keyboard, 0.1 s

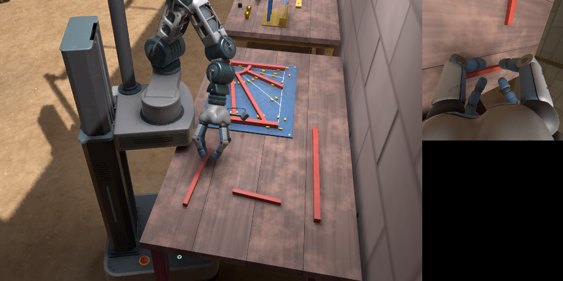R -3 905 967, -13 83 -55, -80 -42 -44, 44, tips 0 -32 157, 31 0 157, 0 31 157, -31 0 157. Base. Camera 980, 0 66 75, 100 0 0

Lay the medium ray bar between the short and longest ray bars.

> a11 f3 s12 e1
